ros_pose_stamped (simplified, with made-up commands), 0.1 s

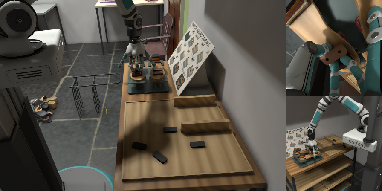R 494 278 903, 0 0 -100, -22 -97 0, 27, tips 0 -23 148, 94 -30 144, 13 17 148, -12 18 147, -96 -32 142. Base. Camera 297 -762 1442, 17 81 -56, 97 -24 -4
pose: {position: {x: 0.4940, y: 0.2780, z: 0.9030}, orientation: {x: -0.994, y: 0.112, z: -0.001, w: 0.001}}
gripper: {position: 0.0273}
thumb: {thumb_x: 0.0000, thumb_y: -0.0229, thumb_z: 0.1482}
index: {index_x: 0.0938, index_y: -0.0305, index_z: 0.1436}
middle: {middle_x: 0.0126, middle_y: 0.0166, middle_z: 0.1476}
ring: {ring_x: -0.0119, ring_y: 0.0175, ring_z: 0.1468}
little: {little_x: -0.0963, little_y: -0.0315, little_z: 0.1424}
base: {forward: 0.0000, left: 0.0000, turn_left: 0.000}

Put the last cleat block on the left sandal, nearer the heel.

pose: {position: {x: 0.4940, y: 0.2779, z: 0.9030}, orientation: {x: -0.994, y: 0.112, z: -0.001, w: 0.001}}
gripper: {position: 0.0290}
thumb: {thumb_x: 0.0000, thumb_y: -0.0222, thumb_z: 0.1470}
index: {index_x: 0.0937, index_y: -0.0304, index_z: 0.1436}
middle: {middle_x: 0.0136, middle_y: 0.0174, middle_z: 0.1475}
ring: {ring_x: -0.0139, ring_y: 0.0185, ring_z: 0.1468}
little: {little_x: -0.0979, little_y: -0.0319, little_z: 0.1419}
base: {forward: 0.0001, left: 0.0000, turn_left: 0.000}
